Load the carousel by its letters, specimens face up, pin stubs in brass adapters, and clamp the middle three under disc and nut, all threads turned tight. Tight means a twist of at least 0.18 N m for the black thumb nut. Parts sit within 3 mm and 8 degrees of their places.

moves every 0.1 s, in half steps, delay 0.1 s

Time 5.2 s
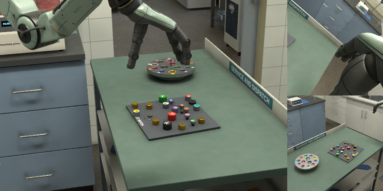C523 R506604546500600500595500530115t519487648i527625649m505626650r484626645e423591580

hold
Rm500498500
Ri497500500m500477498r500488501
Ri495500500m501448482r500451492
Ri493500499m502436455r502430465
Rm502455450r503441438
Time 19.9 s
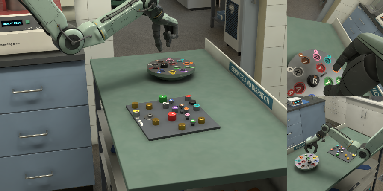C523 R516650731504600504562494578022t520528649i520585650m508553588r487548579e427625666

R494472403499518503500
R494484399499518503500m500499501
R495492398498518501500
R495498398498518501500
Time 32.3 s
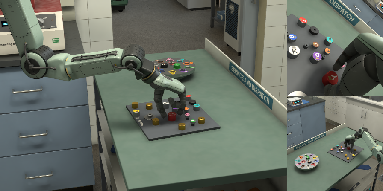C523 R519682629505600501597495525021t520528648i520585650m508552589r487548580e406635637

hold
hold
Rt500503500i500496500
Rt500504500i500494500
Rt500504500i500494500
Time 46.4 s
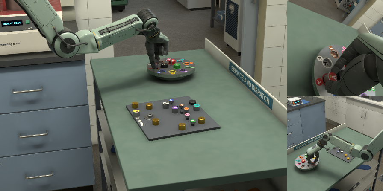C523 R507674737501600505537495593008t520537648i521575650m508554576r487551568e423626665

hold
hold
hold
Rt501509498i502490497r500501499
Rt500503499i500497499r500501500
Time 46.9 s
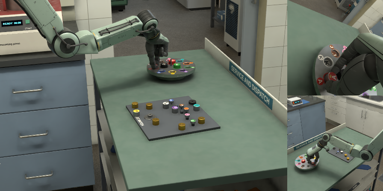C523 R507675737501600505537495593008t520537648i521575650m508554576r487551568e423626665

Rt500499500i500501500r500499500
R500500500r500499501
Ri500501500
Rt500499500
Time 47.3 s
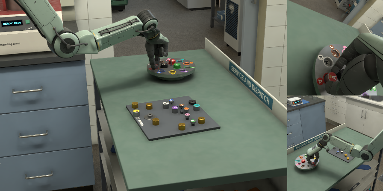C523 R507675737501600505537495593011t520535649i521576650m508554576r487551568e423626665

Rt500497500i499503500
Rt500494500i499506500m500499503r500499503
Rt500496500i499504500m500497505r500499506
Rm500499508r500499507
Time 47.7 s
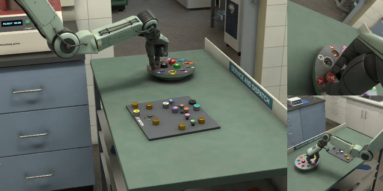C523 R507674737501600505537495593016t520531649i520581650m508553578r487550570e423626665

R500496500r500499507
R499476498m500500504r500499505
R499458491m500500503
R496464454m500500503
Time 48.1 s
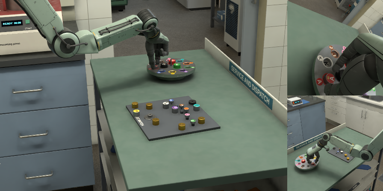C523 R507671737502600505537494593017t520530649i520582650m508552585r487549578e423626665

R493482413498502501500m500500503r500500501
R490492394498516501500m500500503
R490496390500530500500m500501502
R488500391500536500500
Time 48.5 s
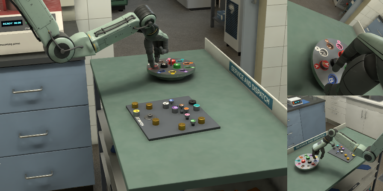C523 R505667718502600505545495589017t520530649i520582650m508551588r487548580e415631655

R489500392498536501500
R491502391498536501500
R493502390498536501500
R490504390498538501500
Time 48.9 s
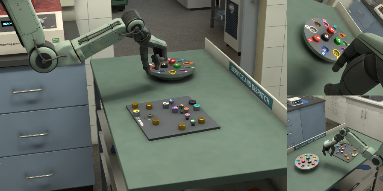C523 R503666694503600505567494574017t520530649i520582650m508552589r487548580e403635648

R490506390497538499500
R489508392497536499500
R490512394498536501500
R491522396498536501500
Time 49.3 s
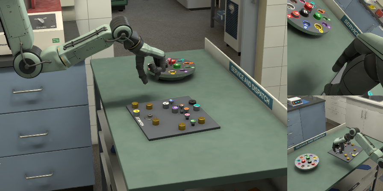C523 R501667671505600504585494552018t520530649i520582650m508552589r487548580e392637644

R493532402497534499500
R494544437497522499500
R497548473
R498532494
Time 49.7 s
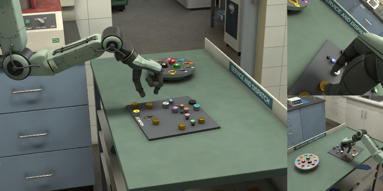C523 R500675654505600502594495535018t520530649i520582650m508552589r487548580e386638643

hold
R500502500498500501500
R500500500
hold
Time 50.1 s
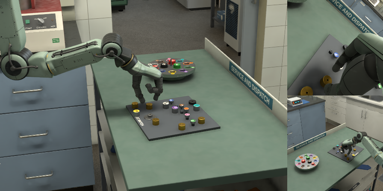C523 R499678653504600501594495535018t520530649i520582650m508552589r487548580e386638643

hold
hold
R500510500
R500520500
R500522500
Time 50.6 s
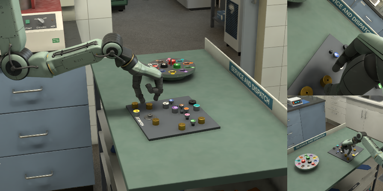C523 R500679653504600501594495535018t520530649i520582650m508552589r487548580e386638643

R500518500
R501514502
R500510500
hold
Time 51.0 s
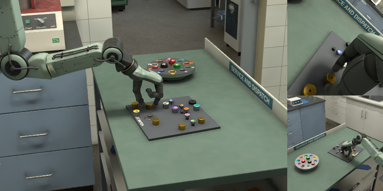C523 R500683654504600501594496535018t520530649i520582650m508552589r487548580e385638643

hold
hold
Rt500503500i501495500
Rt500505500i501493500
Ri501493500
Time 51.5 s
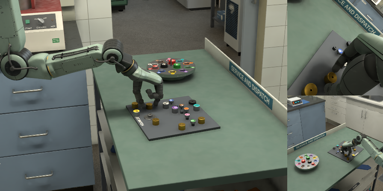C523 R500683653504600501594495535013t520533649i521578651m508552589r487548580e385638643

Rt500504500i501493500
Rt500504500i500496500
Rt500503499i500495498
Rt500508498i501491497m500500497r500500497
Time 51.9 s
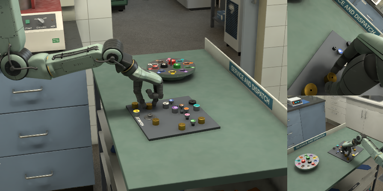C523 R500683653504600501594495535009t520535649i521574651m508553589r487548580e385638643

Rt501512496i502487495m500500496r500500496
R501488502i502488496
R501464504t501513496i502487496m500500496r500500497
R505446526t501513497i502488497m500500496r500500497
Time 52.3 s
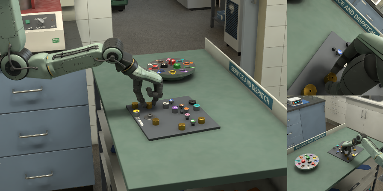C523 R500680654504600501594495535008t520535648i521572650m508553585r487549575e386638643

R511440557m500500496r500500497
R517450584m500500496r500501497
R520466599500496500500i502487496m500500496r500501497
R520480607500494500500
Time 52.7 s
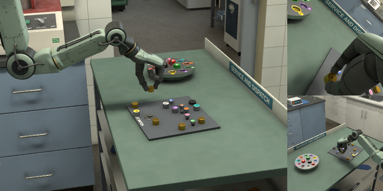C523 R503669671505600501593495536008t520536648i521573650m509553579r487549571e392637645

R520490607502494499500m500501497r500501497
R520494607502494499500
R520496607502494499500
R520500607502494499500m500500499r500502498
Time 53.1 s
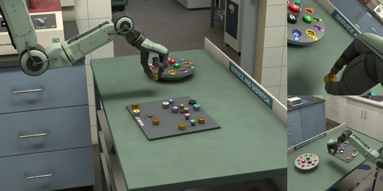C523 R507668695505600501592495540008t520536648i521573650m509554577r487550568e401636650

R520502607502494499500
R520502607502494499500
R521502606503494501500
R518508589
